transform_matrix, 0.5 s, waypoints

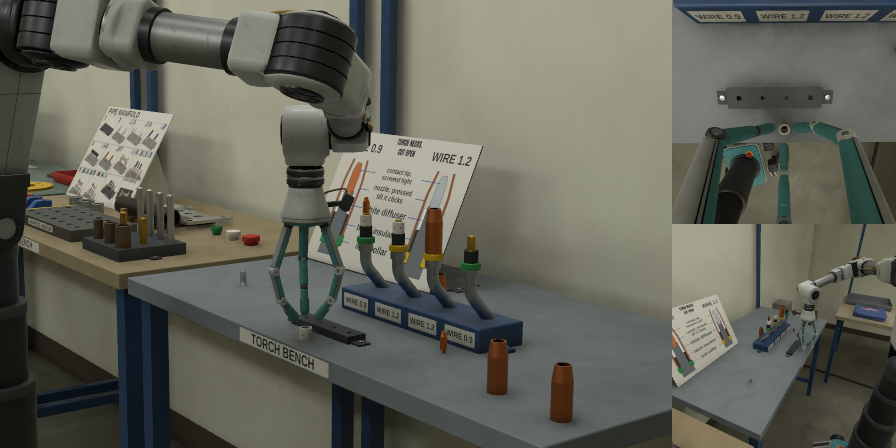R 384 -323 46, 0 0 -100, -64 -77 0, 29, tips 0 -22 199, 18 10 200, -18 10 200. Base. Camera -817 -1569 482, 70 69 -17, 70 -71 1
matrix: 0.766 -0.643 0.003 0.384 -0.643 -0.766 -0.002 -0.323 0.004 0.000 -1.000 0.046; gripper: 0.029; thumb: 0.000 -0.022 0.199; index: 0.018 0.010 0.200; middle: -0.018 0.010 0.200
base: 0.000 0.000 0.000

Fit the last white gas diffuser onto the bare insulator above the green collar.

matrix: 0.766 -0.643 0.003 0.384 -0.643 -0.766 -0.002 -0.324 0.004 0.000 -1.000 0.016
